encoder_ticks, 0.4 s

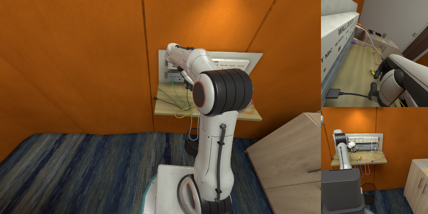R joints -13 22 83 -76 118 94, 612 -31 944, 11 -13 -99, -41 -91 7, 4, tips 24 49 155, 25 85 156, 9 62 105, -14 57 94, -30 56 84. Torso joints 353. Base. Camera 20 162 1418, 67 4 -74, 7 -100 0
1898,2294,2997,1181,3388,3116,4,24,49,155,25,85,156,9,62,105,-14,57,94,-30,56,84,353,0,0,2048

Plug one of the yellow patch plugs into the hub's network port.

1958,2328,3016,1172,3482,3120,4,24,48,154,25,85,156,9,62,104,-14,57,94,-30,55,84,353,0,0,2048
